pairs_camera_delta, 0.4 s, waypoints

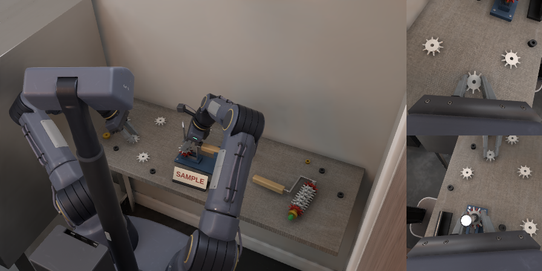R -66 32 1580, -45 58 68, 17 -69 70, 31. L -277 2 1709, 54 66 52, -17 69 -71, 31. Base. Camera 1192, -4 -72 -69

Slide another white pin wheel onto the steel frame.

R: position x=+19 y=-20 z=-18 | L: position x=+8 y=-21 z=-27 rotation rx=+0.2 ry=-0.2 rz=+0.1 grip=-31 | base forward=+0 left=+1 turn_left=+0.0
